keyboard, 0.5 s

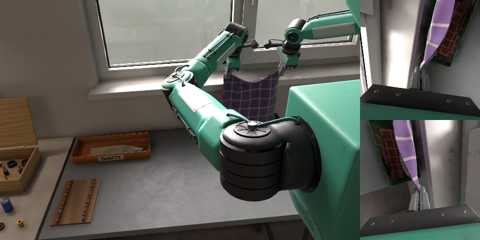R 403 510 1182, -5 93 37, -8 -38 92, 2. L 177 508 1172, -6 92 38, 9 38 -92, 2. Base. Camera 829, -2 52 85, 100 4 0

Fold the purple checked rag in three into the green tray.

R> f5 w2 x1 L> f5 w3 x2
